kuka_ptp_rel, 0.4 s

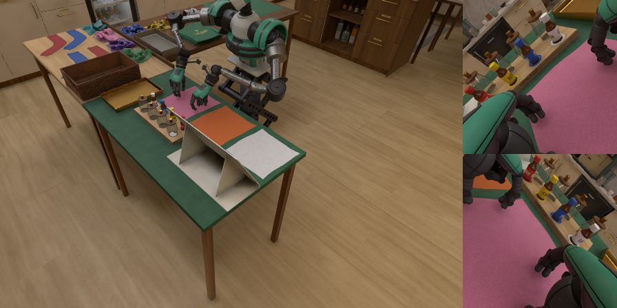R joints 85 54 -96 121 46 -53 51, 468 -89 842, 1 0 -100, 87 49 1, 52, tips 15 13 125, 24 80 125, 6 80 125, -10 41 66, -21 39 59. L joints 48 46 -58 124 27 -82 59, 465 100 845, 0 -1 -100, -99 10 -1, 52, tips 15 -13 125, 24 -80 125, 6 -80 125, -10 -41 66, -21 -39 59. Torso joints 232. Base. Camera 1244 1250 1792, -48 -54 -69, -76 65 2

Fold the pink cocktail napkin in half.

R: PTP_REL {A1 -0.30, A2 -0.07, A3 -0.08, A4 -0.21, A5 -0.34, A6 0.23, A7 0.05}
R: GRIP(51.5)
L: PTP_REL {A1 -0.27, A2 -0.07, A3 -0.21, A4 -0.30, A5 -0.38, A6 0.40, A7 0.04}
L: GRIP(52.3)
